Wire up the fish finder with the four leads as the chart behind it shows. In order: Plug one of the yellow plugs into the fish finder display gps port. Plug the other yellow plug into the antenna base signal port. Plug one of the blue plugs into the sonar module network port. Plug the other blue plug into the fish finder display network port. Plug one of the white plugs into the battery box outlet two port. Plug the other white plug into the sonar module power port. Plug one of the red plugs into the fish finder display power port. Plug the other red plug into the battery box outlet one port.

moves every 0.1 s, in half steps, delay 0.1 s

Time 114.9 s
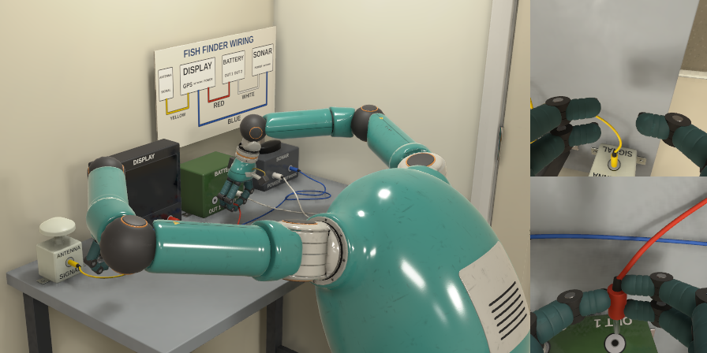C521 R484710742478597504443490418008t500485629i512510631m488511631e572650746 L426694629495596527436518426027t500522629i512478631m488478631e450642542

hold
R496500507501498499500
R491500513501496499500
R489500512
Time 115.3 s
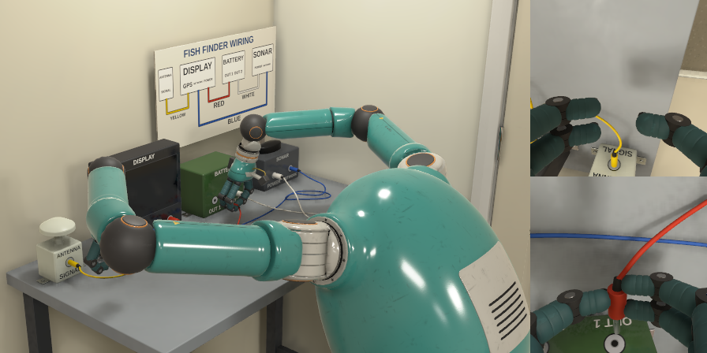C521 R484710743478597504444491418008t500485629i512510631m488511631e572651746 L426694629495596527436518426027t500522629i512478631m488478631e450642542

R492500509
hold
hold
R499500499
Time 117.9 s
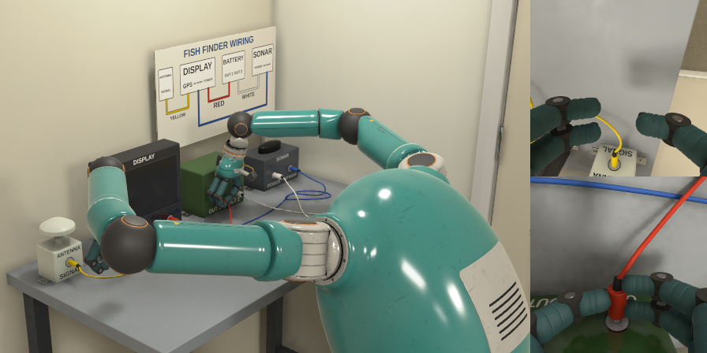C521 R477711749479598503445491417008t500486629i512510631m488511631e564652743 L426694629495596527436518426027t500522629i512478631m488478631e450642542

R475496521t500519487i500483489
hold
R489496512
hold
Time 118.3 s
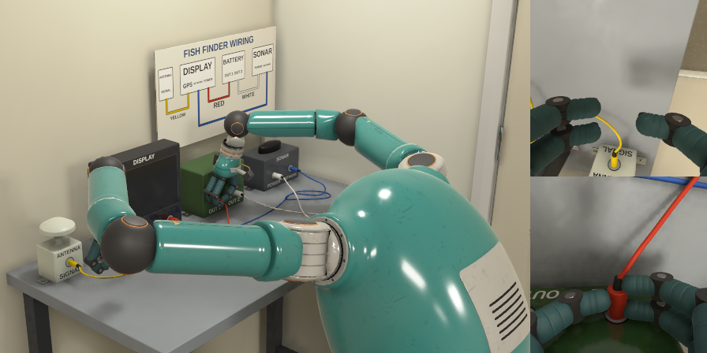C521 R475711751479598503445491417008t500486629i512510631m488511631e561652742 L426694629495596527436518426027t500522629i512478631m488478631e450642542

hold
R495496506
R499496504
R501496501
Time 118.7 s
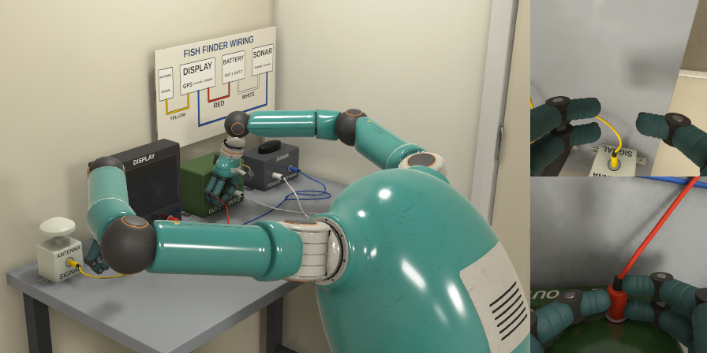C521 R475711751479598504445491417008t500486629i512510631m488511631e561652742 L426694629495596527436518426027t500522629i512478631m488478631e450642542

R503496500
hold
hold
R497498503t500515490i500487492m500487492
R496498504t500505497i500495498m500495498
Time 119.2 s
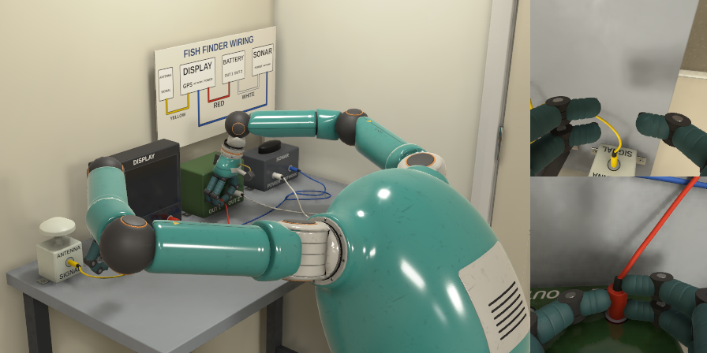C521 R475710751478598504445491417008t500486629i512510631m488511631e562652743 L426694629495596527436518426027t500522629i512478631m488478631e450642542

R495498506t500499500i500501500m500501500
Rt500498500i500502500m500502500
R497496503t500497500i500503500m500504500
R501494501t500496500i500503500m500504500
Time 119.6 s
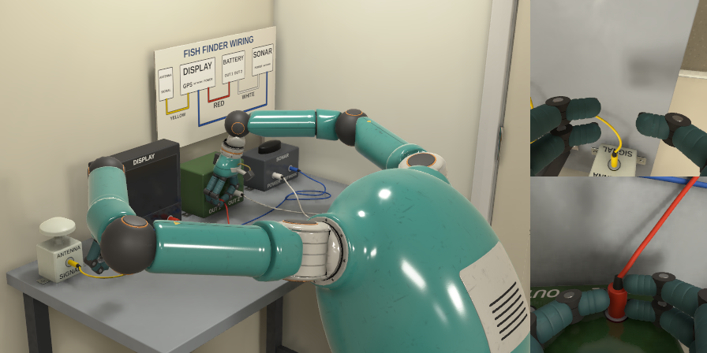C521 R475710751478598504445491417011t500484629i512512632m488512632e562652742 L426694629495596527436518426027t500522629i512478631m488478631e450642542

R511482494t500491500i500510499m500509500
R519470485t500494500i500510498m500507499
R526462478t500497500i500506499
R529464475e531474507
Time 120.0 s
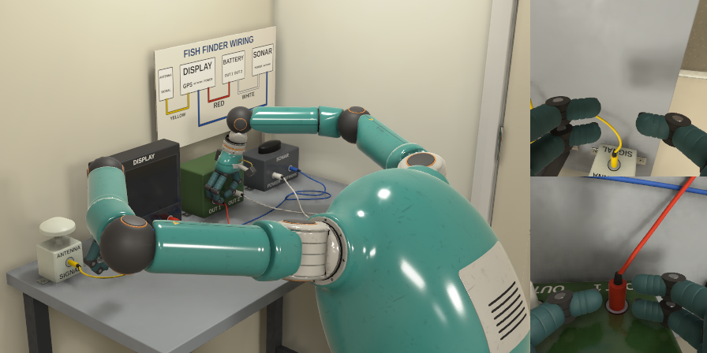C521 R476706750478597504445491417026t500477629i512520631m488519631e564650743 L426694630495596527436518426027t500522629i512478631m488478631e450642542

R521476484i500499500
hold
hold
hold
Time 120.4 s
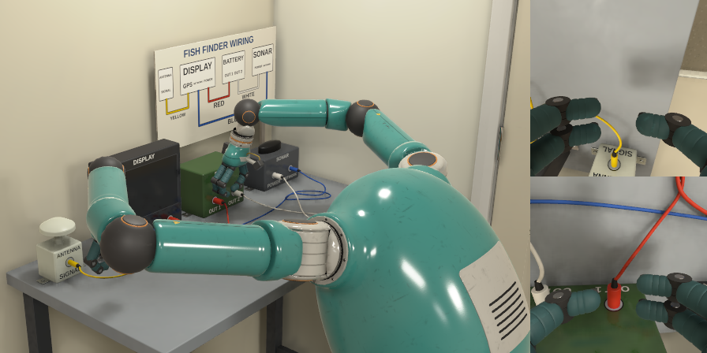C521 R481701746478597504445491417028t500477629i512522630m488521631e568647744 L426694629495596527436518426027t500522629i512478631m488478631e450642542

R515490487
R533478473
R550466461
R559460454
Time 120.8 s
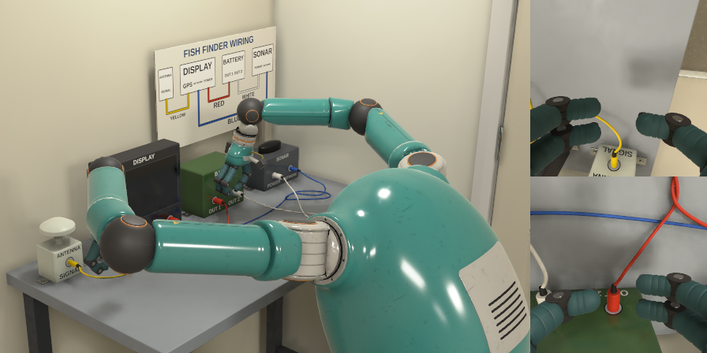C521 R484699744478598504445491417028t500477629i512522630m488521631e571645745 L426694630495596527436518426027t500522629i512478631m488478631e450642542

R563458450
R563460450e550474503
R554468457e541476500
R540476469e527480498
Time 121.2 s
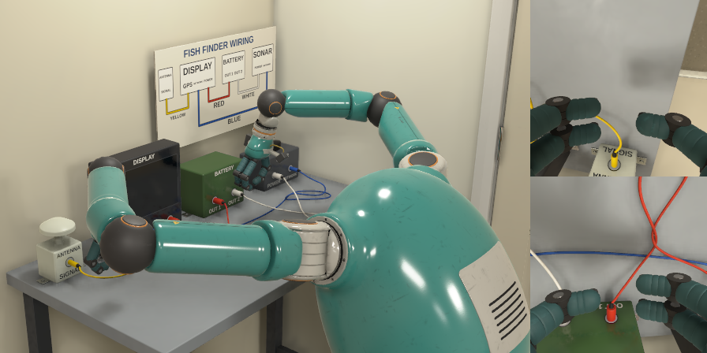C521 R497690733478597504445491417028t500477629i512522630m488521631e583640747 L426694629495596527436518426027t500522629i512478631m488478631e450642542

R521486484e517490499
R505496494
hold
R500502500
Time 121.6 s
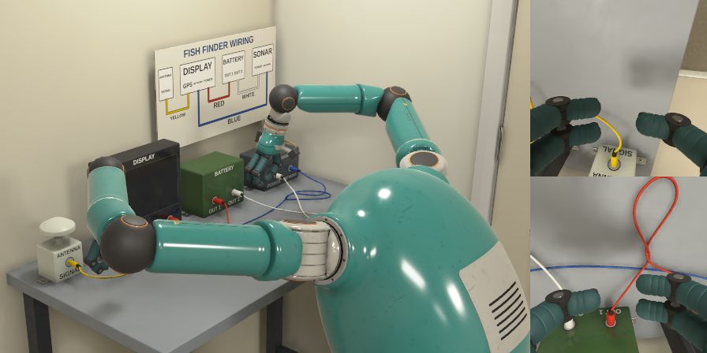C521 R503687729478597504445491417028t500477629i512522630m488521631e587638746 L426694629495596527436518426027t500522629i512478631m488478631e450642542

hold
hold
hold
hold
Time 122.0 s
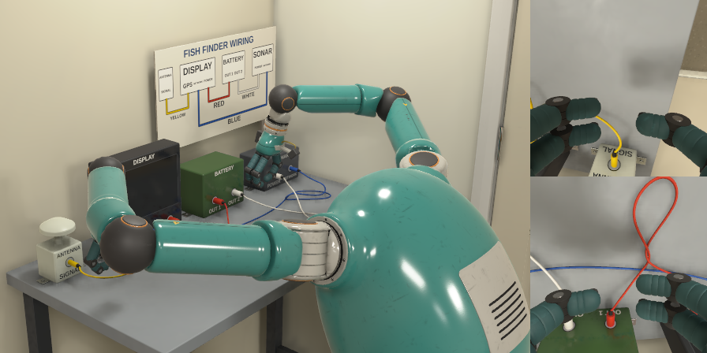C521 R503687729478597504445491417028t500477629i512522630m488521631e587638746 L426694629495596527436518426027t500522629i512478631m488478631e450642542

hold
hold
hold
hold
